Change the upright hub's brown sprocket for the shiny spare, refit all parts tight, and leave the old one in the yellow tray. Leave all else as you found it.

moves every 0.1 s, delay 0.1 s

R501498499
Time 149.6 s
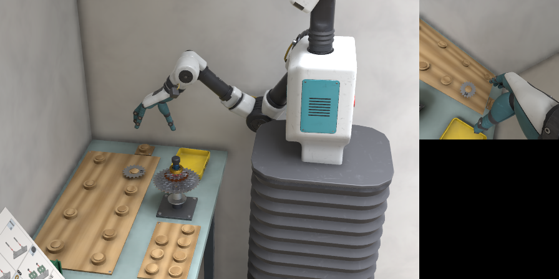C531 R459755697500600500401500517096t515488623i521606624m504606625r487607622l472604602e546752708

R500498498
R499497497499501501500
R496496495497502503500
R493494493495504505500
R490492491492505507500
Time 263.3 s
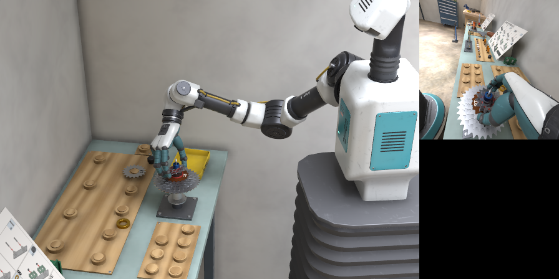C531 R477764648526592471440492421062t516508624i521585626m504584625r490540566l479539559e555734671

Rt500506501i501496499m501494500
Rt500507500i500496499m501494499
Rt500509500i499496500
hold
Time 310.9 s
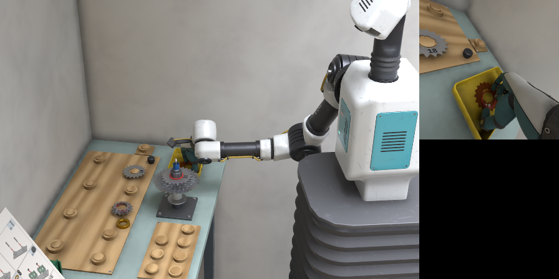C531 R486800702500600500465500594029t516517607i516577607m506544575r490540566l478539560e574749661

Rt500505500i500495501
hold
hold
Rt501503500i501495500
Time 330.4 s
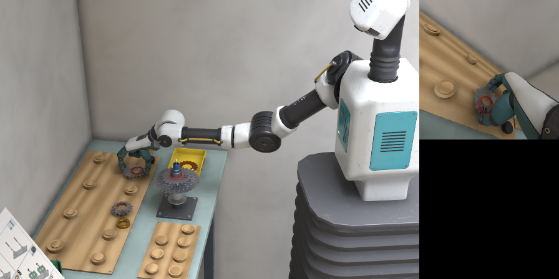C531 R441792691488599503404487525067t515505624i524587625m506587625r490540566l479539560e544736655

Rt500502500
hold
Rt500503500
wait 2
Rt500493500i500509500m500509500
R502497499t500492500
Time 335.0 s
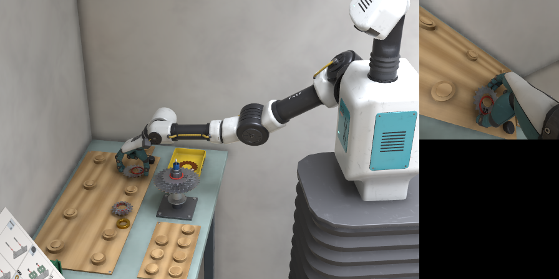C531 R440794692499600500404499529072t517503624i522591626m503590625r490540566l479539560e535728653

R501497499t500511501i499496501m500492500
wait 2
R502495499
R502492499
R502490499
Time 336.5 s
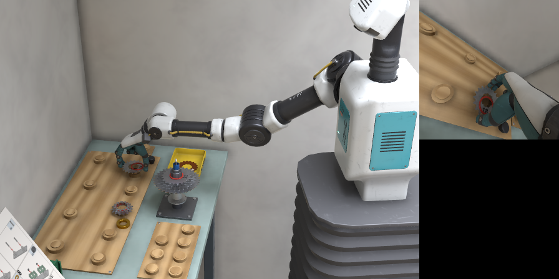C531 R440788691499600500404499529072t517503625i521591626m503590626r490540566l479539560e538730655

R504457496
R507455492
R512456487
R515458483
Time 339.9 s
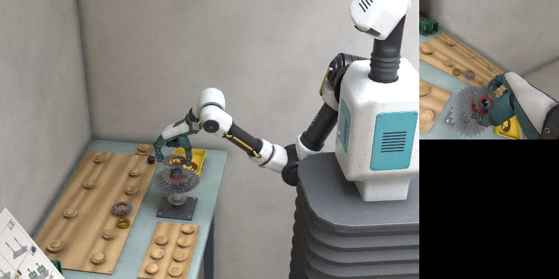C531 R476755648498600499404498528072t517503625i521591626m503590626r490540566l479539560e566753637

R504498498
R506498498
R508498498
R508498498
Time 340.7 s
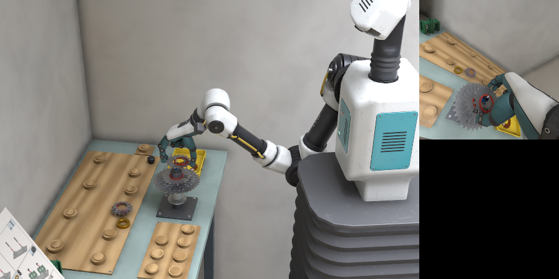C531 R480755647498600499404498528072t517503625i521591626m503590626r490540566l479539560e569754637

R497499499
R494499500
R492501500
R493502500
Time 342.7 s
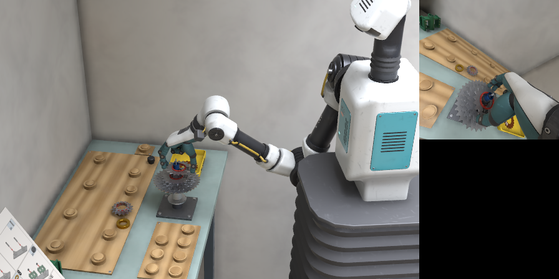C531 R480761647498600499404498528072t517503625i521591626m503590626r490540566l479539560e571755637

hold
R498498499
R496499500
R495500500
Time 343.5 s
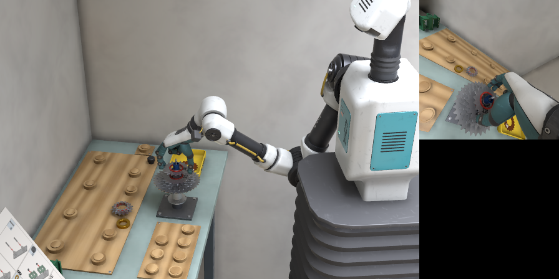C531 R478762647498600499404498528072t517503625i521591626m503590626r490540566l479539560e570755637

hold
hold
R500500499
R500501499
R500501499500499500500
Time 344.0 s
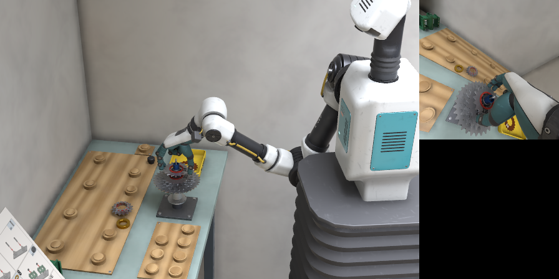C531 R478762647497600499404498528072t517503625i521591626m503590626r490540566l479539560e570755637

R501500498500497500500
R501499498500499500500
R502498498500502500500
R502498499500505500500
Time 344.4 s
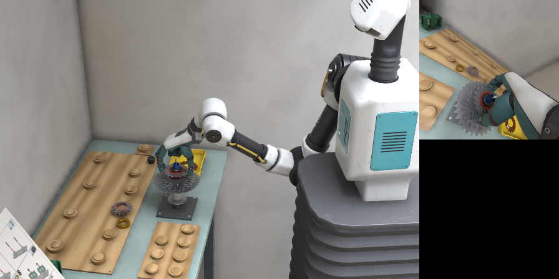C531 R478763647498600499404498526072t517503625i521591626m503590626r490540566l479539560e571755637

R502498500500505500500
R501499500500501500500
R500499500500498500500
R500499500500495500500
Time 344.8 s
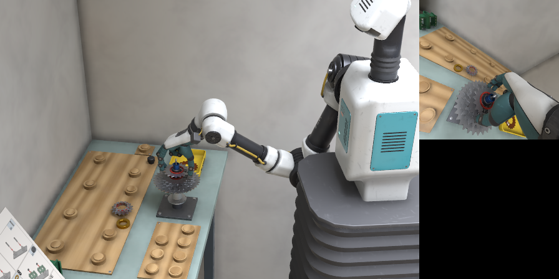C531 R478763647498600498404498529072t517503625i521591626m503590626r490540566l479539560e571755636

R500498500500495500500
R500498499500498500500
R500498498500502500500
R500499497500505500500
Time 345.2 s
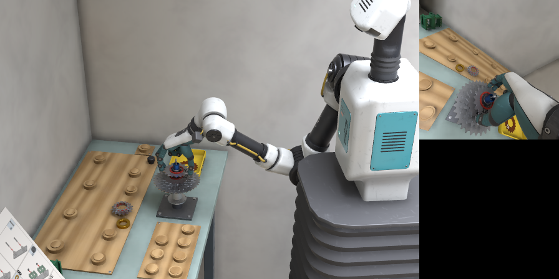C531 R478763648498600498403498526072t517503625i521591626m503590626r490540566l479539560e571755638

R500499498500505500500
R501499498500502500500
R502498499500498500500
R502499499501495500500
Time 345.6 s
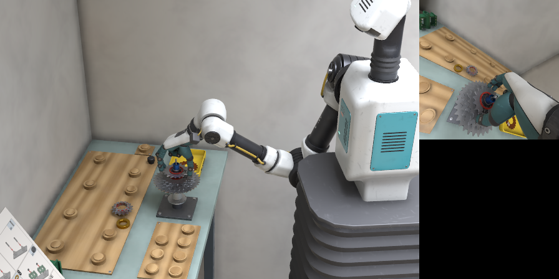C531 R478763647498600498405499530072t517503625i521591626m503590626r490540566l479539560e571755636

R502499500501495500500
R501499500500498500500
R501498500500502500500
R500498500500505500500
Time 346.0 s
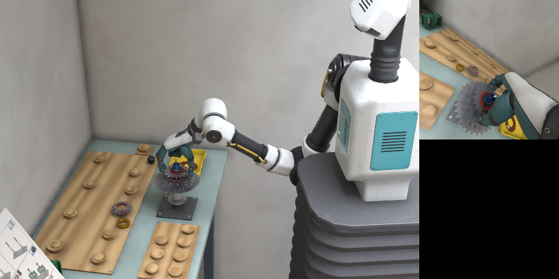C531 R478764647498600498403499526072t517503625i521591626m503590626r490540566l479539560e571755637

R500498499500505500500
R500499499500502500500
R501499499500498500500
hold
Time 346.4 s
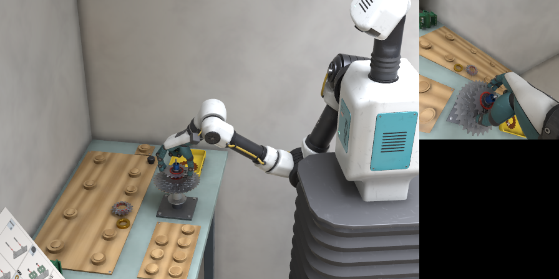C531 R478764647498600499405499530072t517503625i521591626m503590626r490540566l479539560e571755636

hold
hold
R500498499
R499498499
R499498498500498501500
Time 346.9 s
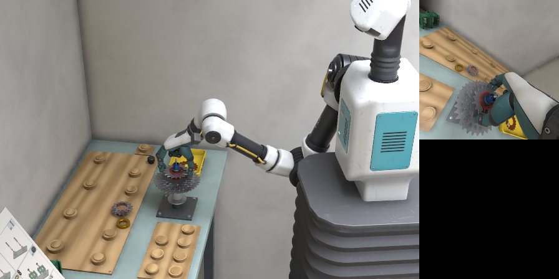C531 R478764647498600498404499528072t517503625i521591626m503590626r490540566l479539560e571755637

R500499498
hold
R501499499500502500500
R501499499500503500500
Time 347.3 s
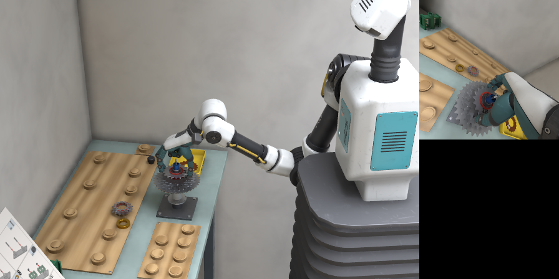C531 R478764647497600498404498527072t517503625i521591626m503590626r490540566l479539560e571755637

R501499499500504500500
R501499500500501500500
R501499500500498500500
R500499500500496500500
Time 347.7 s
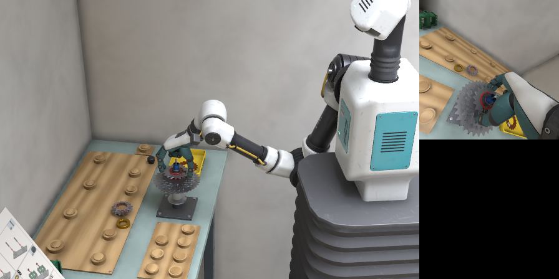C531 R478764647498600498404498530072t517503625i521591626m503590626r490540566l479539560e571755636

R500499500501497500500
R500499499501499500500
R500499498500501500500
R500500498500502500500
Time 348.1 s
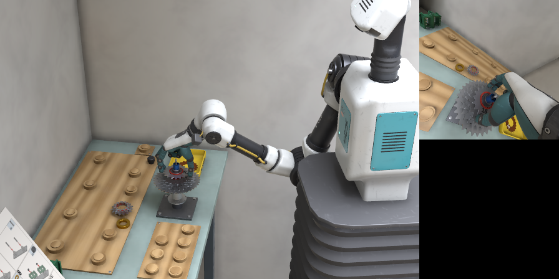C531 R478764647498600499404498527072t518503625i521591626m503589626r490540566l479539560e571755637

R501501499
R501502499
R501502499
R501501499
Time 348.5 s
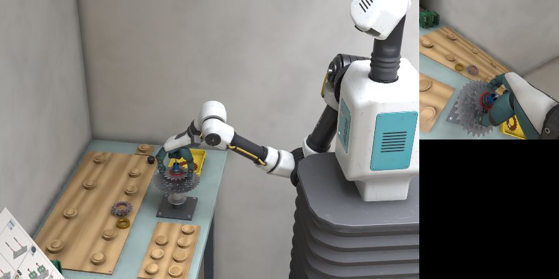C531 R478765647498600499404498528072t517503625i521591626m503589626r490540566l479539560e572755636

hold
hold
hold
Rt499501500i500500499m501500500
Rt500501500i500499500m500499500
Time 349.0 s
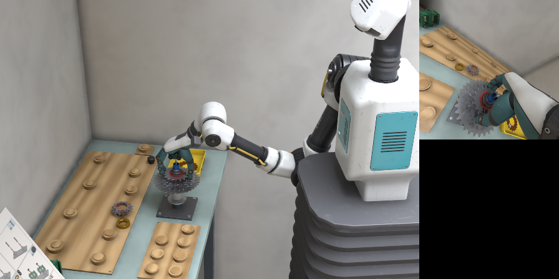C531 R478766647498600499404498528072t517503625i521591626m503590626r490540566l479539560e572755636

Rt500498500i500502500m500502500
R501497499t500497500i500504501m499503500
R501488499
R501477499t500498500i500501500m500505500
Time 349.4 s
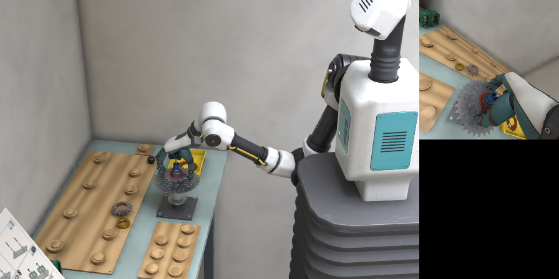C531 R478766647498600499404498528078t517500625i521594626m503592626r490540566l479539560e572755636

R500464500t499498500i501500500m502504500
R501459500i502501499
R501460500t498499500m502501499
R501468499m502500499
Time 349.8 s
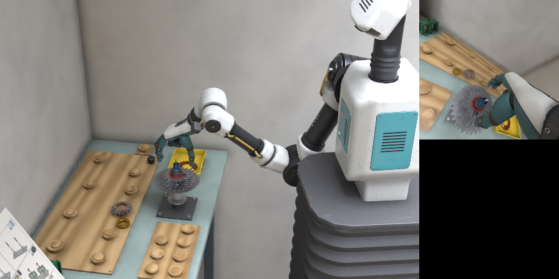C531 R478753648498600499404498528083t516498625i522595626m505596626r490540566l479539560e566754637

R501480499i501501500
hold
hold
hold
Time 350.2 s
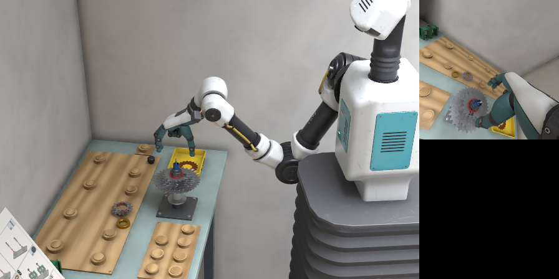C531 R478747648498600499404498528084t515497625i524596626m506596625r490540566l479539560e561751637

R489499497500503500500t500503500i500497500m500497500
R477499495500505500500t500510501i500495501m500494500r500500499l500500499
R462501491501508500500t500502500i500498500m500498500
R453504490502510500500t500512500i500494500m500493500
R448509490501512500500t500497499i500501499m500501500
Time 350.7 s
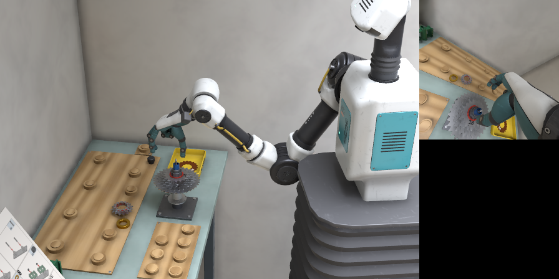C531 R468747646498600499406499535074t515503625i524593626m506592625r490540566l478539559e552747629

R448514491501512500500r500500501
R450520492500512500500m500504500
R453525492500511500500i500501500
R460533493500510501500
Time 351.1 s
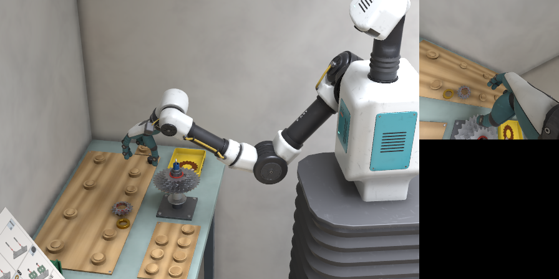C531 R451752643499600500412499547076t515502624i524593625m506593625r490540566l478539559e543741623

R468539494500508501500
R479545496500505501500
R488547498500503501500
R496549499
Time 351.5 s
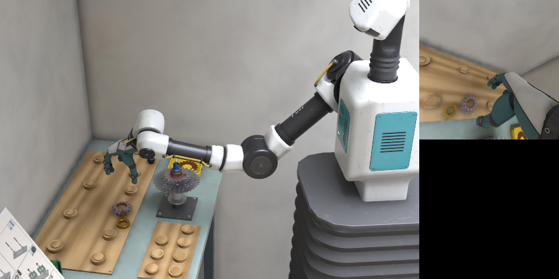C531 R437769641500600500418500557078t515501624i524593625m506593625r490540566l478539559e536735621

R500548499
R501541500
R502530500
R501517500
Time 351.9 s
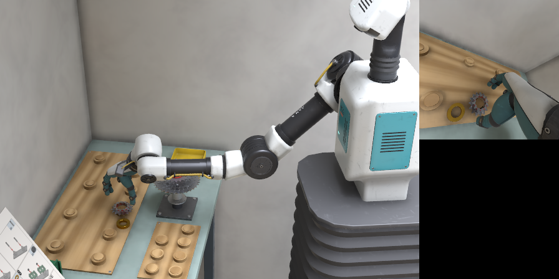C531 R436785641499600500418500557078t515501624i524593625m506593625r490540566l478539559e537736621

hold
R501499499
hold
hold
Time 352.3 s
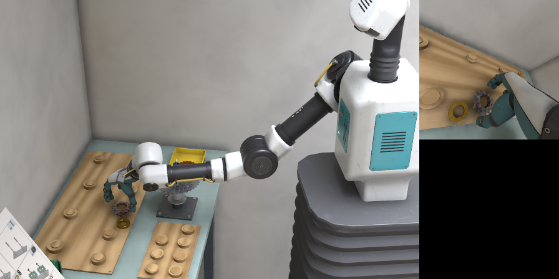C531 R436790641499600500418499557078t515501624i524593625m506593625r490540566l478539559e537736621

hold
R501502499
R501506499501501500500
R501508499
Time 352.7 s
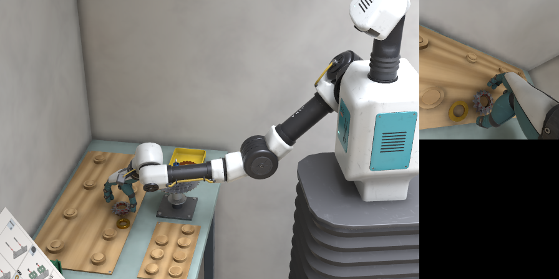C531 R436791641499600500418499558078t515501624i524593625m506593625r490540566l478539559e537736621

R500507498
R501507498500501500500
R501506499
R501504499
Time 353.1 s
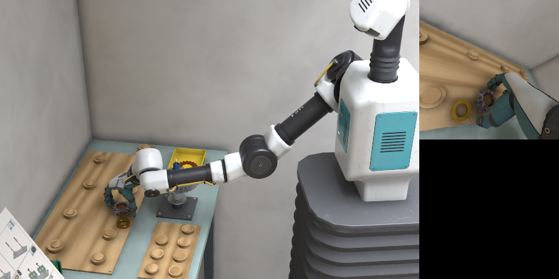C531 R436794641499600501419499559078t515501624i524593625m506593625r490540566l478539559e536735621

hold
R501500499
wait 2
R501496499
R501494499
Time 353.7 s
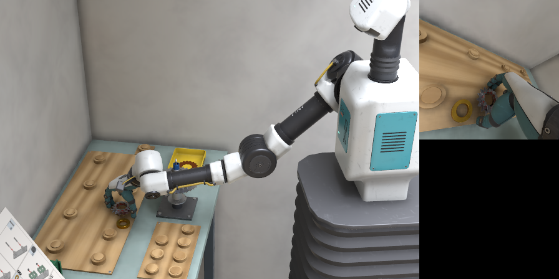C531 R436795641499600501419499559078t515501624i524593625m506593625r490540566l478539559e536735621

hold
R501496500
hold
hold
hold
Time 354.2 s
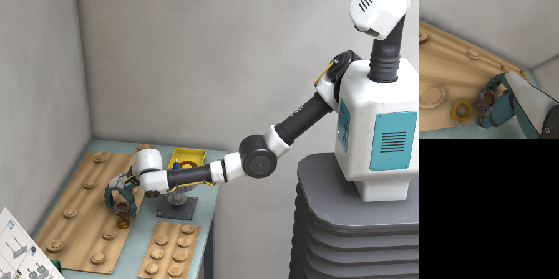C531 R436794641499600500419499559078t515501624i524593625m506594625r490540566l478539559e536735621

Rt501506500i497493500m498493500
Rm498492500
Ri498495500
hold
hold
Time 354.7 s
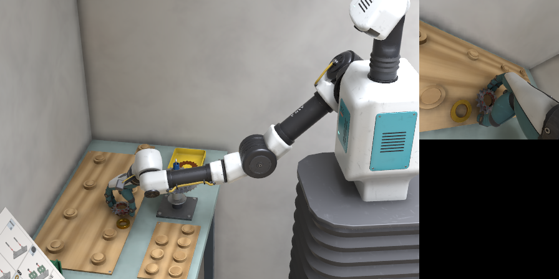C531 R436794641499600500419499559065t516506624i521587625m504586625r490540566l478539559e536735621

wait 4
R501498499500501501500
R501497499
hold
hold
hold
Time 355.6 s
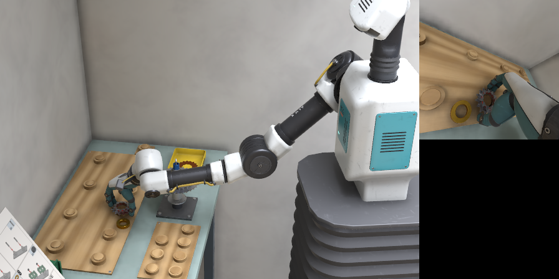C531 R436794641498600500420498560065t516506624i521587625m504586625r490540566l478539559e536735621

hold
R501499499
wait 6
Rt500503500i500497500m500497500
hold
hold
Rt500503500m499497500
Rt500505500i500498500m499495500
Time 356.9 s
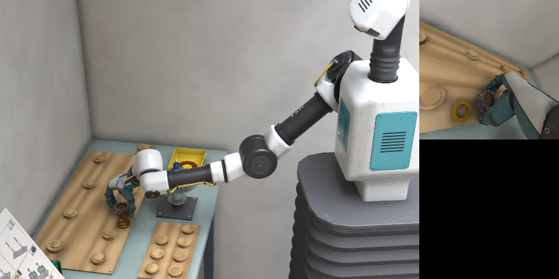C531 R436794641498600500420498560062t516507624i521585625m504584625r490540566l478539559e536735621

Rt500506501m499494500
Rt500508501i500497500m500494500
Rt500509501m501494500
Rt500510500
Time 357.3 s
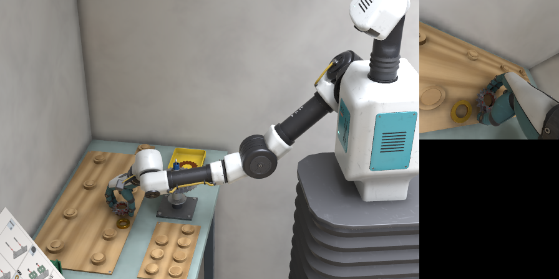C531 R436794641498600500420498560061t516508625i521584625m503583626r490540566l478539559e536735621

hold
hold
R501496499
R501495499500501500500
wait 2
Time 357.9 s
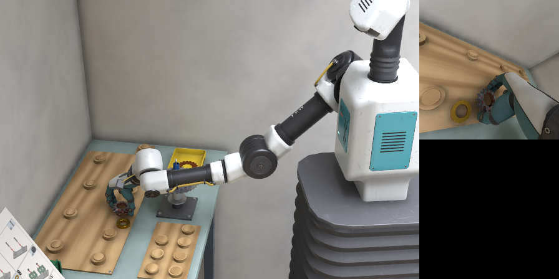C531 R436794641499600500420499560060t516509625i521584625m504583626r490540566l478539559e536735621

hold
R501495499
R501493499
R502491500
R502492500
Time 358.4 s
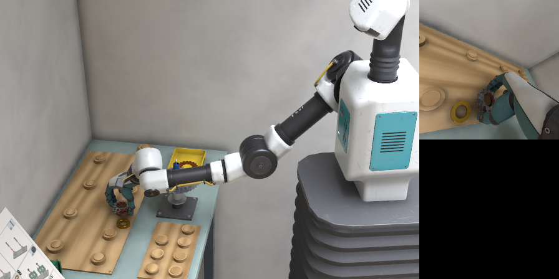C531 R436792641498600500420498560060t516509625i521584625m504583626r490540566l478539559e536735621

R501493500
hold
R501497499
hold
